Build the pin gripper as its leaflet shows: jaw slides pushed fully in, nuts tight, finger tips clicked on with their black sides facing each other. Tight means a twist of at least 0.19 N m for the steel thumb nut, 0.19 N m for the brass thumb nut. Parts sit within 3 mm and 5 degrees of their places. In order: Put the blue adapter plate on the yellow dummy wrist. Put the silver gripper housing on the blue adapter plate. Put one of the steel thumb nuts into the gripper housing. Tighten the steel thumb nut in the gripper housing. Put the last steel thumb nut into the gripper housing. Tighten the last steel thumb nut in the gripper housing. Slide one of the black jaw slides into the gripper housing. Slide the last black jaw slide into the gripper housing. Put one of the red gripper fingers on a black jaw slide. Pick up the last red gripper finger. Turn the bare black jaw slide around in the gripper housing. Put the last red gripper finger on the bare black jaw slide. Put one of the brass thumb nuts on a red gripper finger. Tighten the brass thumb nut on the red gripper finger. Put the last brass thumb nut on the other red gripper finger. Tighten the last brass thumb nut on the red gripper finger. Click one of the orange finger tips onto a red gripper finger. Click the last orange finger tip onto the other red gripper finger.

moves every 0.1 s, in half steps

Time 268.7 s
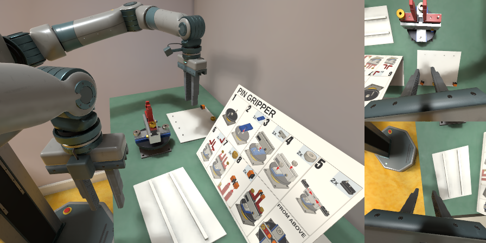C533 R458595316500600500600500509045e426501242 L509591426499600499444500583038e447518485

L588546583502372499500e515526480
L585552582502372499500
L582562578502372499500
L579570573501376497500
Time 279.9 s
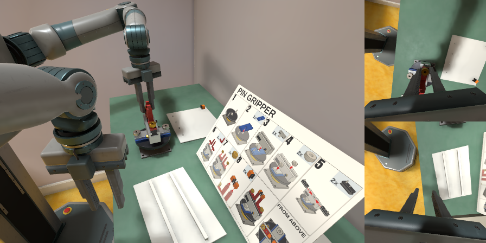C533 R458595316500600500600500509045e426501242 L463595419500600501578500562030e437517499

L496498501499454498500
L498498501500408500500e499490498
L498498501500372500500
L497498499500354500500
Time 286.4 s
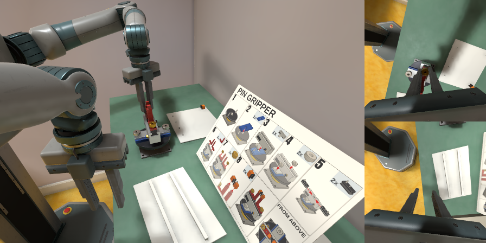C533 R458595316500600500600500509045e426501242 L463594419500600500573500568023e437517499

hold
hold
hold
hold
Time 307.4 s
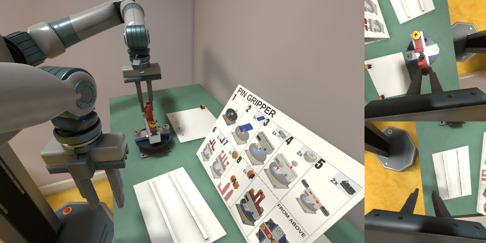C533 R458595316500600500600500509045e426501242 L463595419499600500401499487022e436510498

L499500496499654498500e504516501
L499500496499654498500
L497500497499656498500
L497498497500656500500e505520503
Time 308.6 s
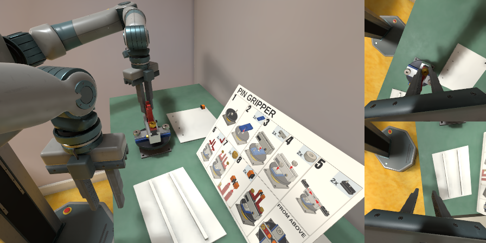C533 R458595316500600500600500509045e426501242 L463595419500600500565500576024e437518499

hold
hold
hold
hold
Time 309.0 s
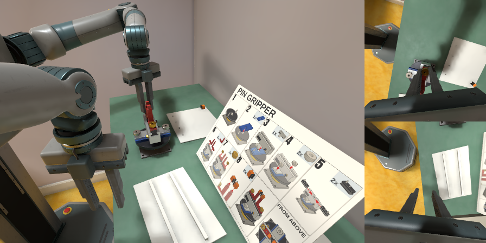C533 R458595316500600500600500509045e426501242 L463595419500600500574500568023e437518499

L498498501500502500510
hold
L498496501
L498480501
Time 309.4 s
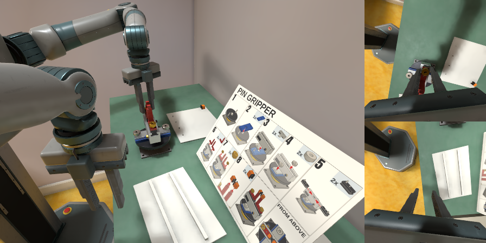C533 R458595316500600500600500509045e426501242 L463595419500600500574500567033e437518499

L501464502
L509454510
L520456523500498500500
L544468545500490500500e481488519
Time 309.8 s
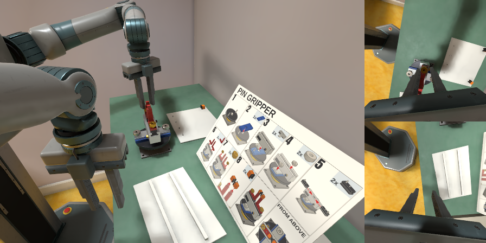C533 R458595316500600500600500509045e426501242 L464589420500600500574500567033e436516500

L566480567500478500500
L585494588500462500500
L597504599500450500500
L604512605499440498500
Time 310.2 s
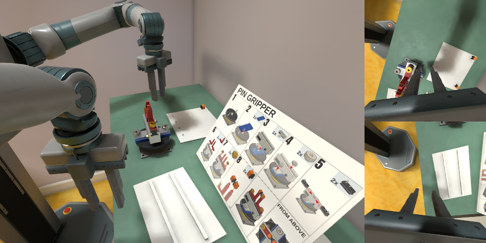C533 R458595316500600500600500509045e426501242 L476588431499600500562501578033e432516504

L606518606501436497500e490518516
L607522608501434497500e498516507
L606526606502434499500e506516498
L606530606502434499500e512520492
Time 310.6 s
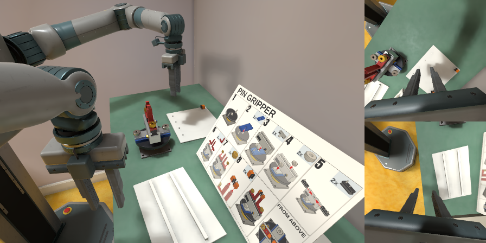C533 R458595316500600500600500509045e426501242 L492591448499600499532501595033e431519506

L606536606501434497500e520526485
L606542604501432497500e528526476
L603548603503434497500
L599556598503438497500
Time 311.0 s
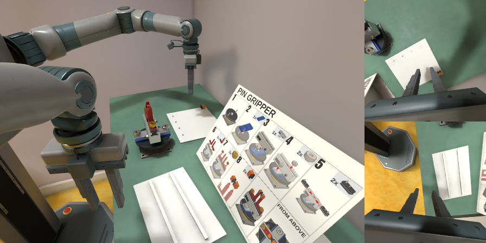C533 R458595316500600500600500509045e426501242 L509597464499600499497501600033e434523504

L590566590503444497500
L575578574501458497500
L556584555501472497500
L534582533501484497500
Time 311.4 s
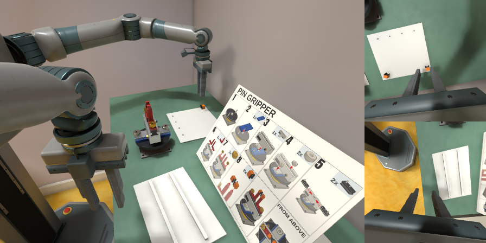C533 R458595316500600500600500509045e426501242 L521608477499600499472501596033e439530498

L516574516
L506558504
L500542500e509520489
hold
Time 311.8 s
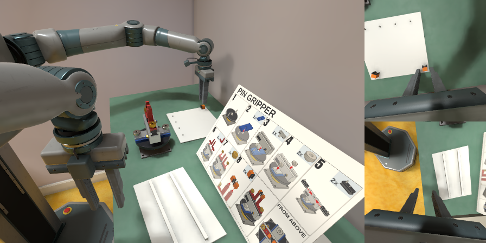C533 R458595316500600500600500509045e426501242 L524619479499600499469500595033e441536497

hold
L497504499
hold
hold
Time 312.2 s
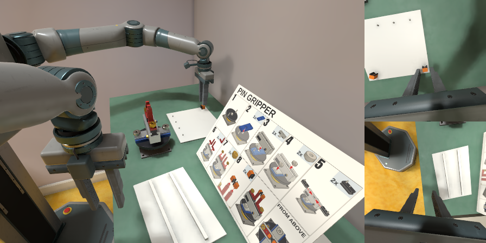C533 R458595316500600500600500509045e427500242 L524620479500600500469500595033e441536496

hold
L497514499502498499500
L499530496502496499500
L499540496
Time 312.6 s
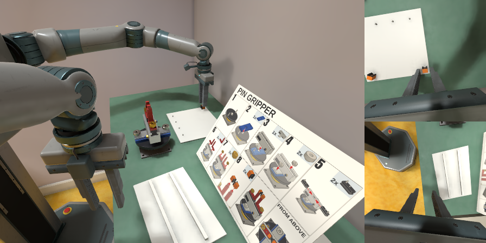C533 R458595316500600500600500509045e427500242 L524623479500600500468500595033e442537496

L499536498500498500500
L499522498
L497512499
hold
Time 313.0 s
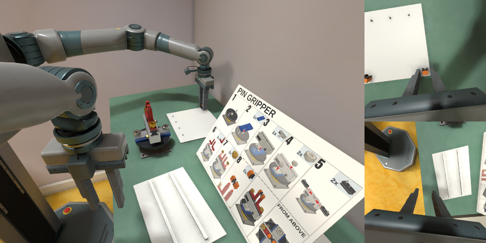C533 R458595316500600500600500509045e427500242 L524627479500600500468500595033e442540495

hold
hold
L498496501500500500467
hold
hold
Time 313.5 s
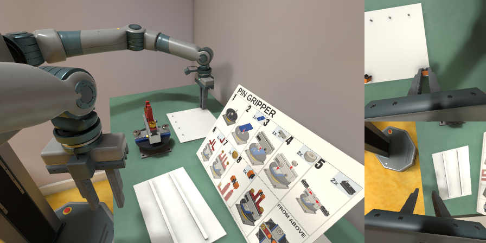C533 R458595316500600500600500509045e427500242 L524627479500600500468500595018e442540495

hold
L497494499
L497478499
L495456497500498500500
L491426490500492500500
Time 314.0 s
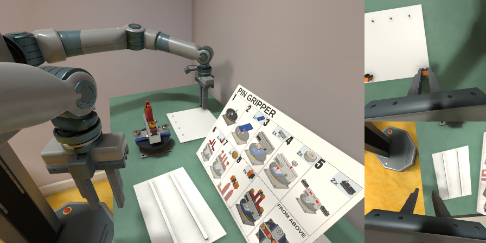C533 R458595316500600500600500509045e427500242 L524625479500600500467500595018e442539496

L481402481500484500500e489450512
L470386466500470500500e484438516
L457380453500456500500e482428516
L446382438500444500500
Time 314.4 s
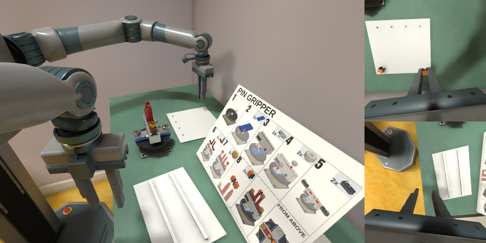C533 R458595316500600500600500509045e426501242 L521609475500600500455500589018e439530499

L437388428501436502500
L429396418499432503500
L423404412499430503500
L419414407499430503500e487446500
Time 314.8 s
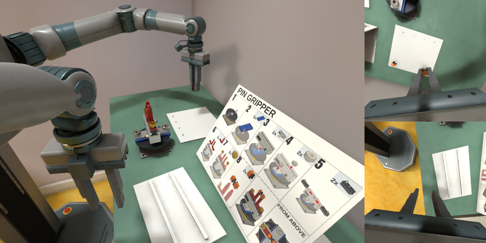C533 R458595316500600500600500509045e426501242 L511593463501600500428500569018e435520502

L416420403499430503500e487446498
L413428400499430503500e491446492
L411434396498430501500
L409440395499430503500
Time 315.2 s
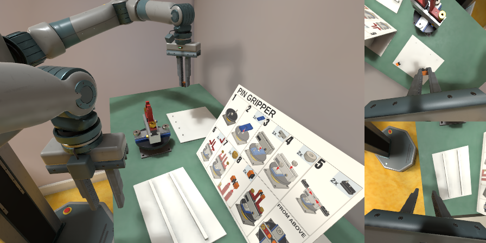C533 R458595316500600500600500509045e426501242 L499581448501600500407501538018e432511502

L408446393499430503500
L406450392499430503500e508450466
L405456390501430502500e510446461
L405464388499432503500e512446454
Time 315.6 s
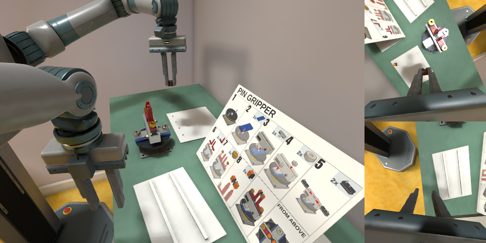C533 R458595316500600500600500509045e426501242 L485574431501600500400501501018e432503499

L407472389499438503500
L414484398498450501500
L422496410499464503500
L437514430498478501500
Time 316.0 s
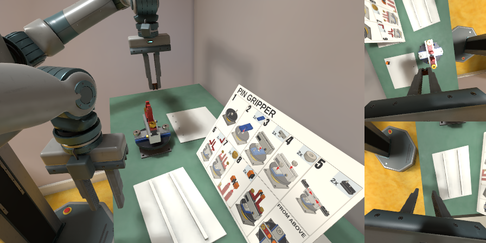C533 R458595316500600500600500509045e426501242 L472570415501600500404501472018e435496491

L454528448
L471534469498494501500
L484532484
L492524494
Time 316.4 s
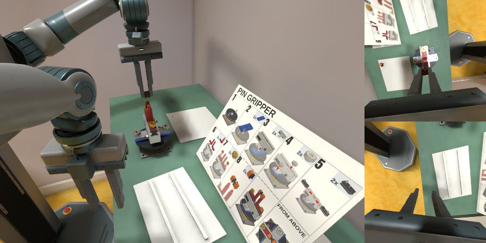C533 R458595316500600500600500509045e426501242 L467575409500600500406500467018e437496488

hold
hold
hold
hold
L499504503e501498497
